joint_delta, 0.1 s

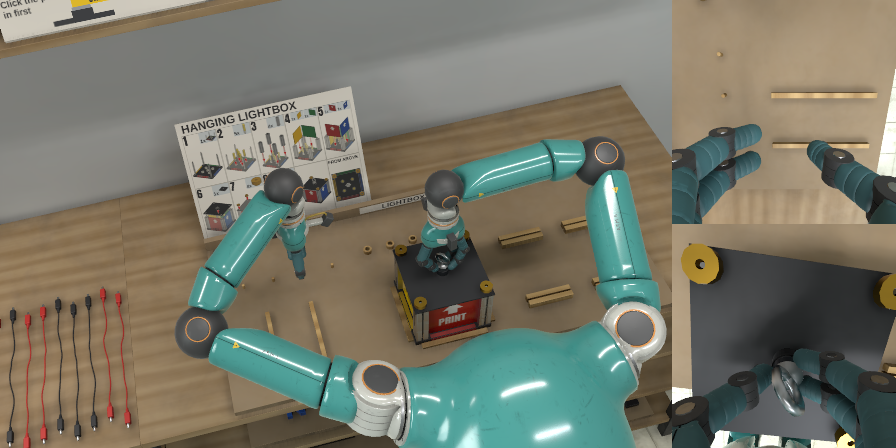R joints 138 44 -78 107 -67 90 -8, 397 16 171, 1 0 -100, 19 -98 1, 15, tips 0 -16 145, 12 15 146, -12 17 146. L joints 110 89 -53 108 -71 108 -132, 457 304 204, 0 0 -100, -100 5 0, 34, tips 0 26 146, 12 -25 147, -12 -25 146. Torso joints 362. Base. Camera -558 350 1549, 63 -8 -77, -22 -97 -8

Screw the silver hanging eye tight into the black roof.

R535507455500522465774485t500504498i500497499m500497499 L500500500500500500500499t500500500i500500500m500500500 B500500500
